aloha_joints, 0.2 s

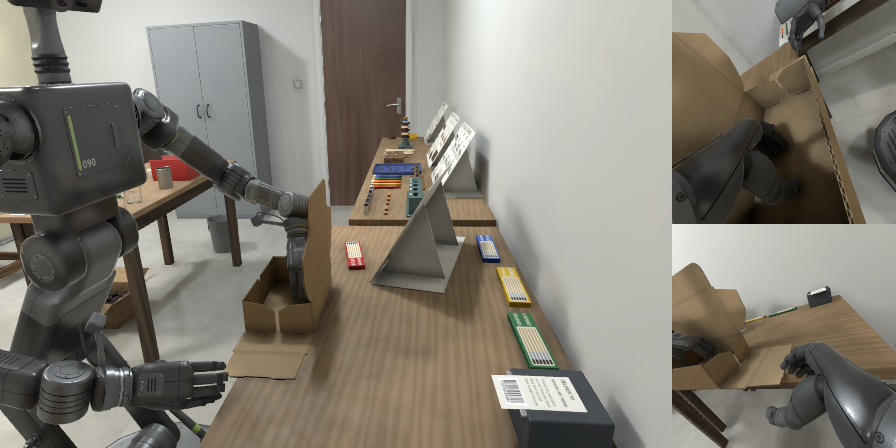R joints -12 38 -12 93 117 -32 -29, 371 -201 28, 9 86 -50, 99 -1 15, 59, tips 15 10 124, 21 84 125, 4 85 125, -13 85 122, -28 87 110. L joints 30 38 -46 91 70 -57 -36, 432 146 18, -3 -3 -100, -42 91 -1, 49, tips 15 -15 124, 22 -79 125, 4 -79 125, -13 -80 122, -28 -81 110. Torso joints 378. Base. Camera 811 -826 535, -25 92 -31, 97 25 -4
[0.519, 0.670, -0.809, 1.587, 1.225, -0.994, -0.631, 0.51, 0.015, -0.015, 0.124, 0.022, -0.079, 0.125, 0.004, -0.079, 0.125, -0.013, -0.080, 0.122, -0.028, -0.081, 0.110, -0.216, 0.663, -0.204, 1.632, 2.038, -0.562, -0.506, 0.62, 0.015, 0.010, 0.124, 0.021, 0.084, 0.125, 0.004, 0.085, 0.125, -0.013, 0.085, 0.122, -0.028, 0.087, 0.110, 0.378, 0.000, 0.000, 0.000]

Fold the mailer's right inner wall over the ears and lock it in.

[0.519, 0.660, -0.816, 1.564, 1.227, -0.995, -0.644, 0.53, 0.014, -0.018, 0.124, 0.022, -0.079, 0.125, 0.003, -0.087, 0.128, -0.013, -0.080, 0.122, -0.028, -0.081, 0.109, -0.290, 0.547, -0.137, 1.621, 2.064, -0.505, -0.604, 0.62, 0.015, 0.010, 0.124, 0.021, 0.084, 0.125, 0.004, 0.085, 0.125, -0.013, 0.085, 0.122, -0.028, 0.087, 0.109, 0.377, 0.000, 0.000, 0.000]
